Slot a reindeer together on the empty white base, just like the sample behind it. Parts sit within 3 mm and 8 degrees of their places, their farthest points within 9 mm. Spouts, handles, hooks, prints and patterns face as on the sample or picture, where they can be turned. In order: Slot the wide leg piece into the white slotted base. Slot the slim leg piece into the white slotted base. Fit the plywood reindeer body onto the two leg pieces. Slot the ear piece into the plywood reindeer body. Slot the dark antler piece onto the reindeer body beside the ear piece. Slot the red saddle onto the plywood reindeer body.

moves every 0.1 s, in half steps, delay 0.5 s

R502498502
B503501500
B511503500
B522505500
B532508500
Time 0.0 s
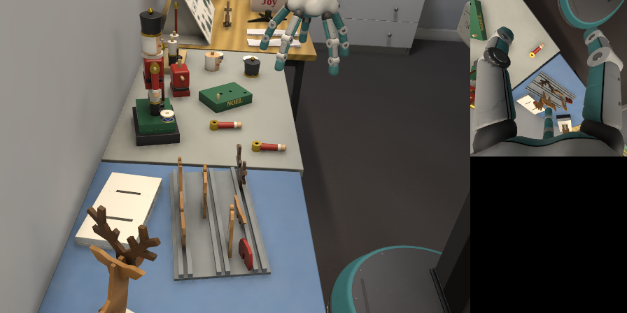C535 R544588482500600500492500400158t500410647i585472647m553573647r447573647l415472647e621458484

B540510500
B545511500
B547511500
B546511500
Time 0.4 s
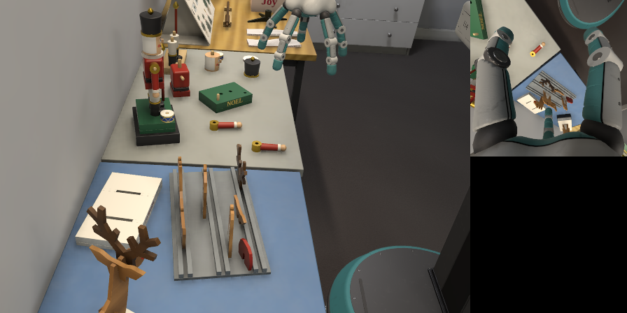C535 R542588482500600500492500400158t500410647i585472647m553573647r447573647l415472647e619458484

B542511500
B536509500
B527507500
B517504500
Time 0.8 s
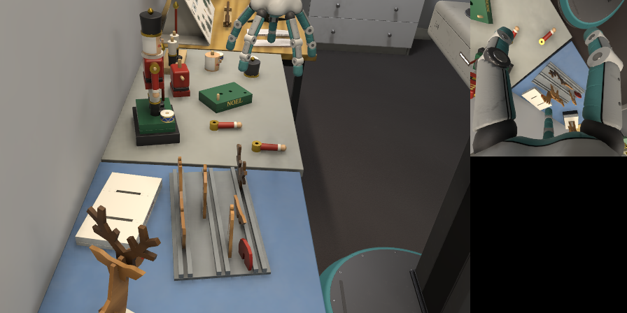C535 R524588479500600500492500400158t500410647i585472647m553573647r447573647l415472647e603458481

hold
hold
hold
hold
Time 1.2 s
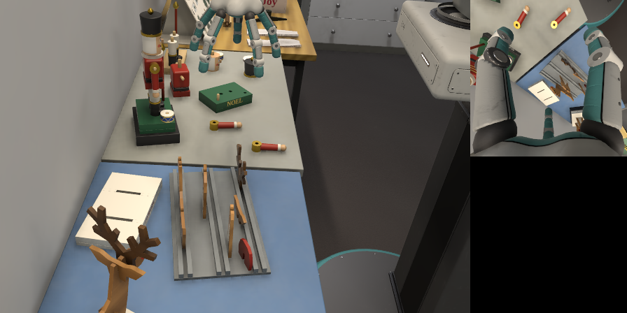C535 R506588475500600500492500400158t500410647i585472647m553573647r447573647l415472647e585458478

hold
hold
hold
hold
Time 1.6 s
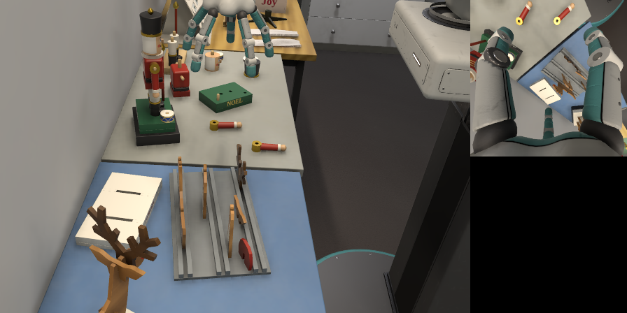C535 R504588475500600500492500400158t500410647i585472647m553573647r447573647l415472647e581458478

Rt500499499i500500499m500500499r500500499l500500499
Rt500512503m491488504r509488504
Rt500524507i499501500m491488505r509488505l501501500
Rt500524506i497501500m491487504r509487504l503501500
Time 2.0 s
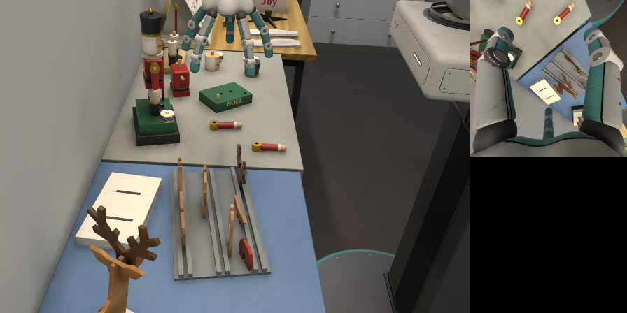C535 R503588475500600500492500400158t500410647i585472647m553573647r447573647l415472647e580458478

Rt500524504i496501500m491487503r509487503l504501500
Rt500525501m491487502r509487502
Rt500525500i496501500m491487501r509487501l504501500
Rt500524498i495502501m491487501r509487501l505502501
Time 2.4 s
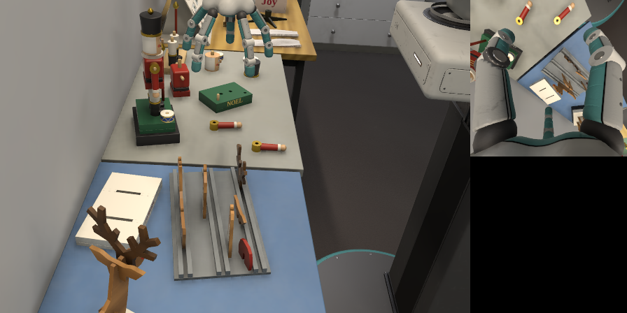C535 R504588475500600500492500400151t500416648i585472646m549567648r451567648l415472646e580458478

Rt500524496i494502501m491487500r509487500l506502501
Rt500520495i495502501m491488499r509488499l505502501
Rt500514495i496502500m491488498r509488498l504502500
Ri496501499m491488497r509488497l504501499
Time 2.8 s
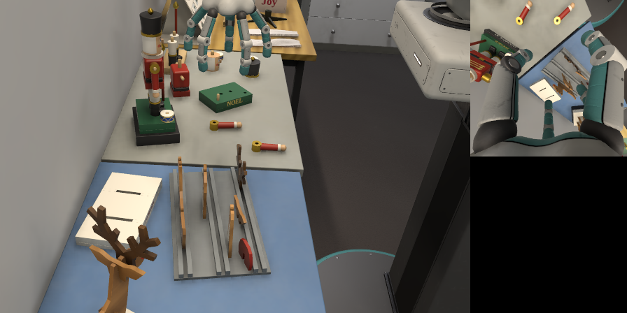C535 R504588475500600500492500400104t500449654i581474646m538552652r462552652l419474646e580458478

Ri496501500m491488497r509488497l504501500
Ri497501500m492489497r508489497l503501500
Rm493491497r507491497
R504498503m494492498r506492498
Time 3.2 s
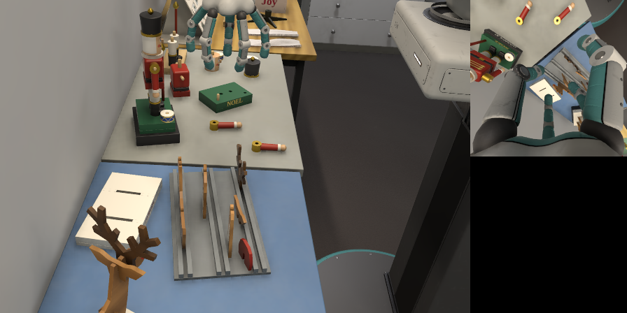C535 R504588475500600500492500400060t500477649i575476647m527537652r473537652l425476647e580458478

hold
hold
Rm499498499r501498499
hold
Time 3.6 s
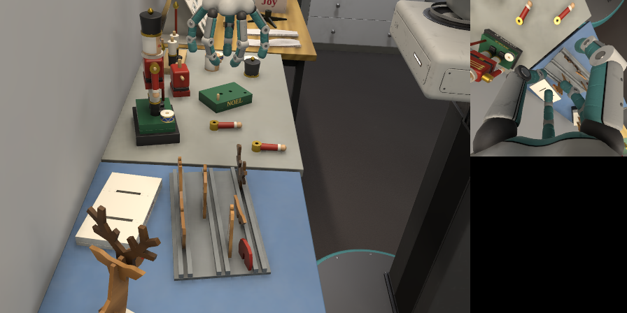C535 R504588475500600500492500400035t500482647i570477647m517523649r483523649l430477647e580458478

R502492502
R502484502
R501472496500502500500
R502462482500506502500
R501472458499522504500
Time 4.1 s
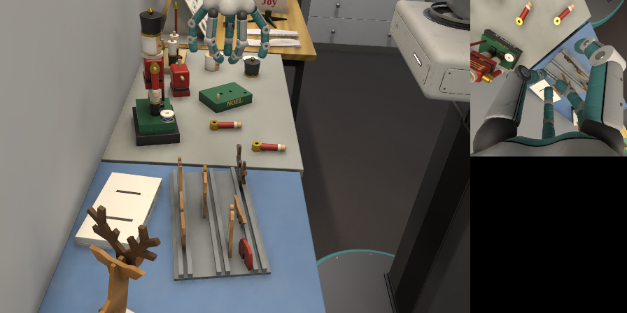C535 R504588475500600500492500400024t500482647i570477647m512517647r488517647l430477647e580458478

R500502434497548508500
R498528420495566511500
R498542418496572513500
R498550422494574513500
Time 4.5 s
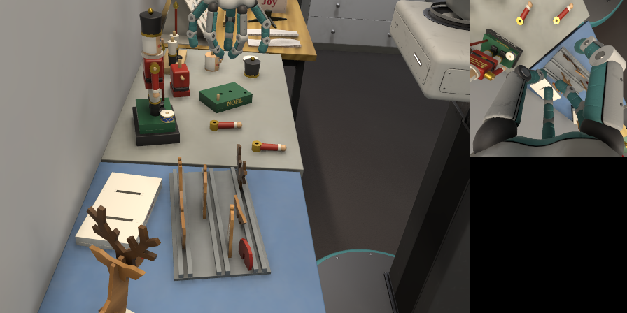C535 R504584474500600500491500400023t500482647i570477647m512516646r488516646l430477647e582457477

R499552428490574513500
R500554434488570514500
R498554438487568512500
R497554442485564510500
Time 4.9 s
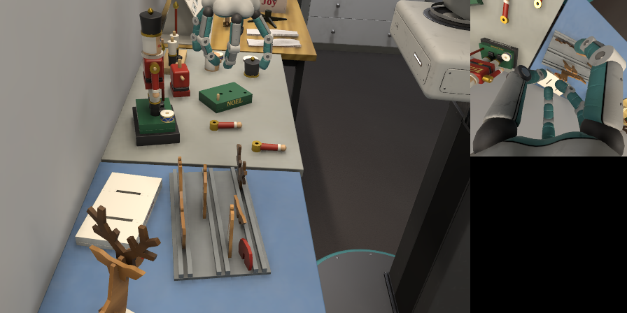C535 R503586460494600500456497410023t500482647i570477647m512516646r488516646l430477647e584457474

R494556448485560510500
R495556456487556510500
R494554466489542507500
R493550479493524505500
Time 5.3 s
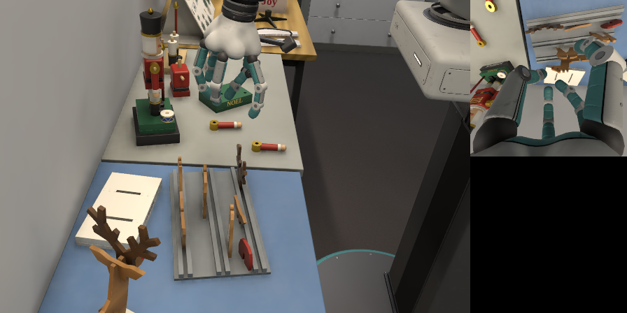C535 R502598444484599499418486445023t500482647i570477647m512516646r488516646l430477647e578460466

R495540491
R496526497
R498516500
R498510502
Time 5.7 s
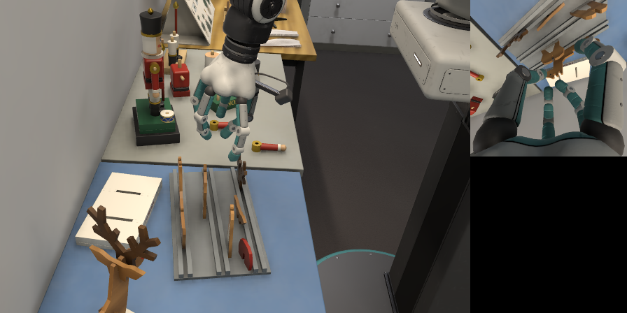C535 R500610433477597499404477486023t500482647i570477647m512516646r488516646l430477647e571466459

hold
R500500502
hold
hold
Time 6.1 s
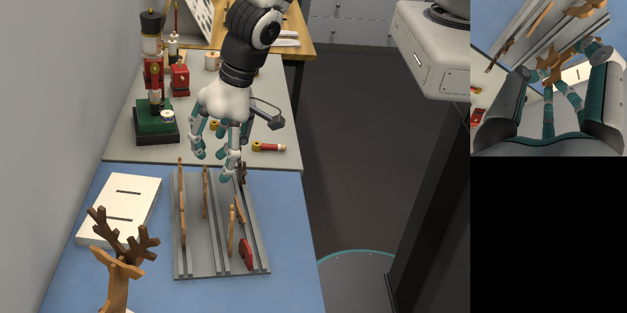C535 R498618430476597498403476493023t500482647i570477647m512516646r488516646l430477647e565472455

hold
R500506502
R498516500
R498528500
R500536500
R502542500
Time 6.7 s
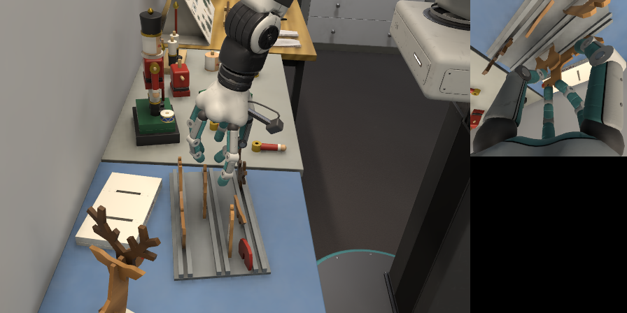C535 R498620430476597498403476492023t500482647i570477647m512516646r488516646l430477647e564473454

R502540502
R502534502
R502526502
R502518502
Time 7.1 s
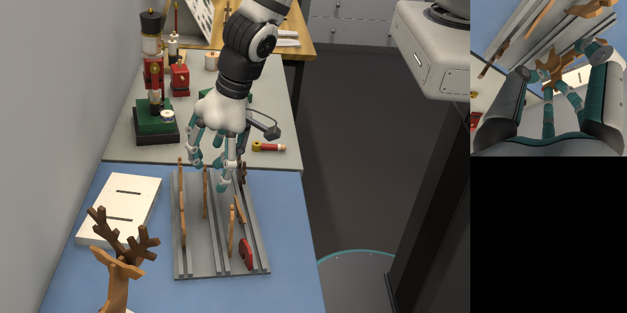C535 R497624430476597498403476493023t500482647i570477647m512516646r488516646l430477647e561475453

R502510502
hold
hold
R502498502
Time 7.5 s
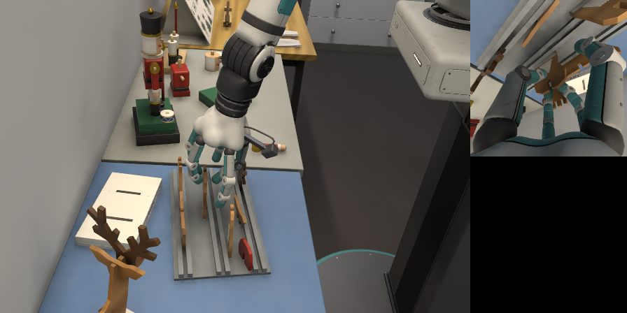C535 R497633430476597498403476492023t500482647i570477647m512516646r488516646l430477647e556481451

hold
Rt500509500m496495500r504495500
Rt500514496m493491495r507491495
Rt500516494m492490494r508490494
Rt500513493m492490493r508490493
Rt500518489m492490492r508490492
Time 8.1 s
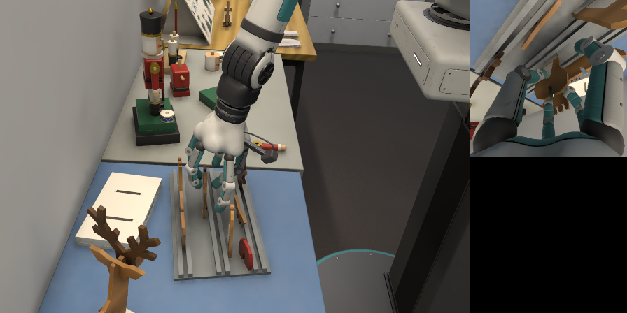C535 R497635430476597498403476492023t500482647i570477647m512516646r488516646l430477647e555483450

hold
Rt500517490m493490492r507490492
hold
hold
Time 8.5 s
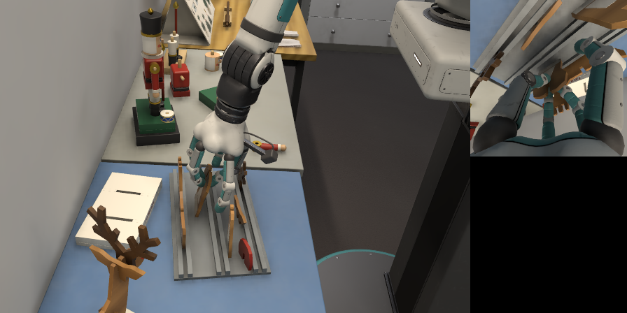C535 R497635430476597498403476492006t500492645i570477647m507510644r493510644l430477647e555483450

hold
R502492502
R502486502
R502480502
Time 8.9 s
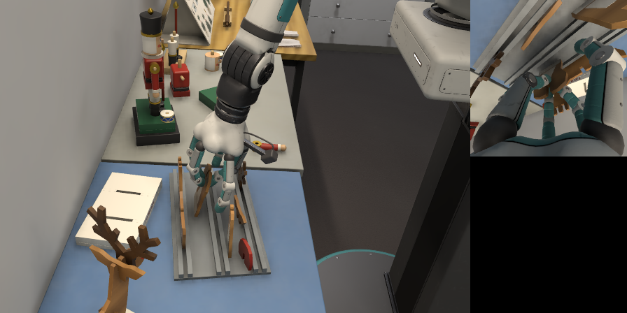C535 R497635430476597498403476492004t500494645i570477647m507510644r493510644l430477647e555483450

R502480502
R502486502
hold
hold
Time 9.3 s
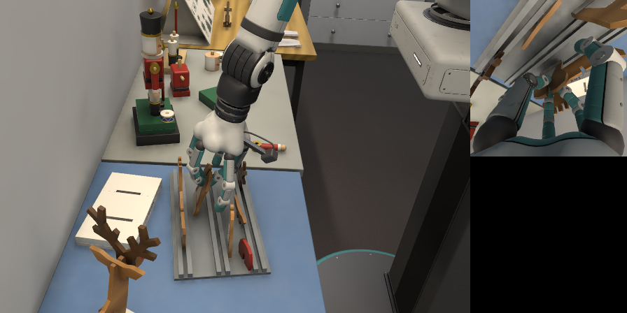C535 R497634430476597498403476493004t500494646i570477647m507510644r493510644l430477647e555483450

hold
R502488502
R502478502
R502460502
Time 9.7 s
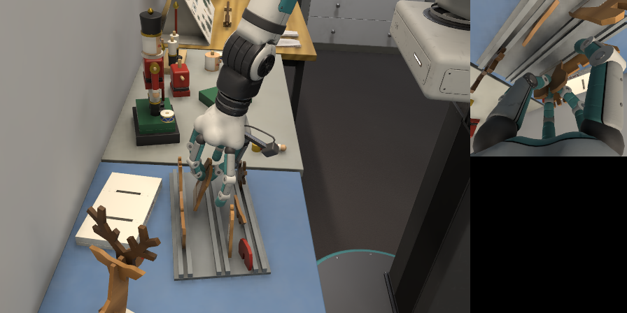C535 R497631430476597498403476492004t500494646i570477647m507510644r493510644l430477647e557481451

R500442502
R498418500
R496402500500498500500
R490390501502482498500
R480386500503464496500
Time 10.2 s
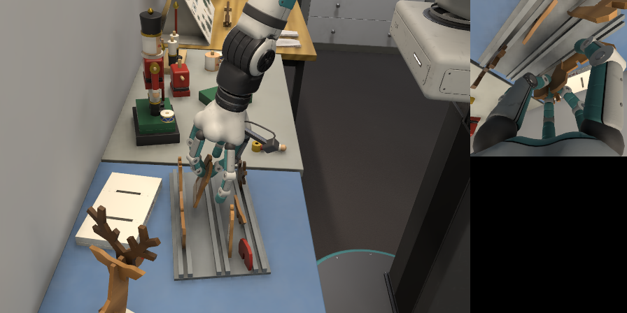C535 R497628430476597498403476492004t500494646i570477647m507510644r493510644l430477647e558479452

R463394496505448493500
R449408494507440493500
R426454489505434493500
R406506487503430494500
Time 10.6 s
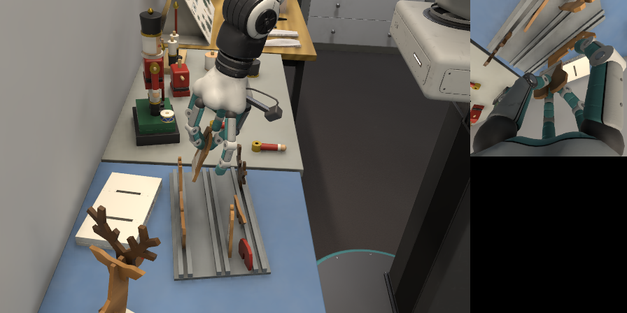C535 R496610430476597498404475490004t500494646i570477647m507510644r493510644l430477647e567470456

R404554488501428496500
R412576489500428498500
R428586489500430500500
R438590489498434500500
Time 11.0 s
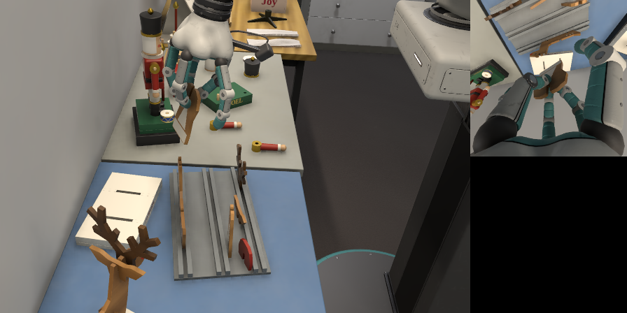C535 R487589428482598493414481453004t500494646i570477647m507510644r493510644l430477647e574464461

R450586488496442500500
R460578489496454502500
R475564491498472502500
R487552494498486502500
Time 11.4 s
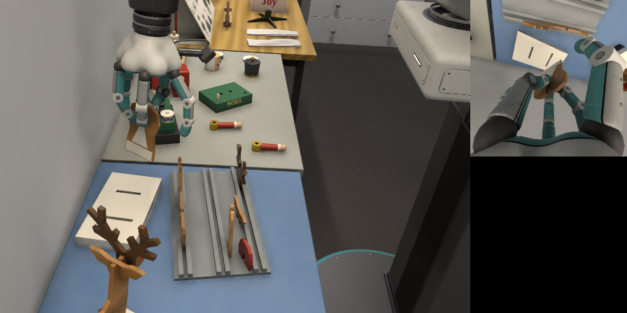C535 R468602425491599487448484416004t500494646i570477647m507510644r493510644l430477647e556479459

R495536493
R500524496
R502514498
R502508500
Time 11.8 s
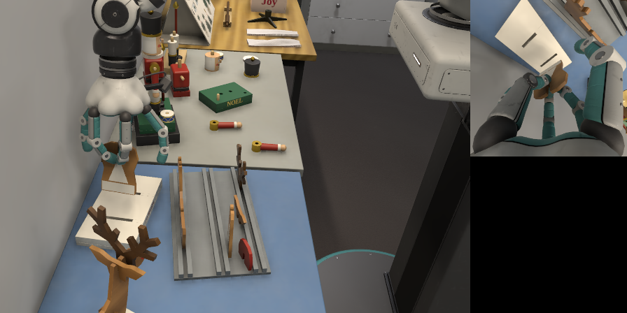C535 R457619422497598483484483403004t500494646i570477647m507510644r493510644l430477647e542499457

R502504500
hold
hold
hold
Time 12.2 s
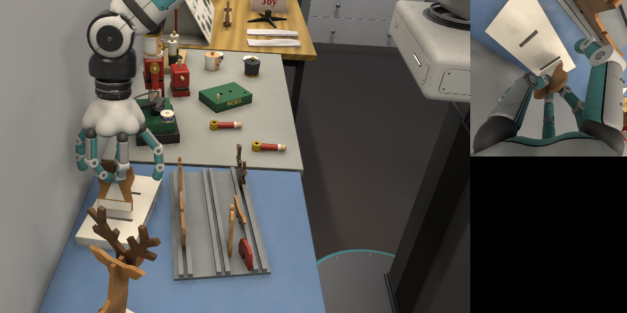C535 R456627421498598482488482402004t500494646i570477647m507510644r493510644l430477647e539507456

hold
R502500502
R502504502
R502506502
R500504500
R500504500
R502504502502500500500
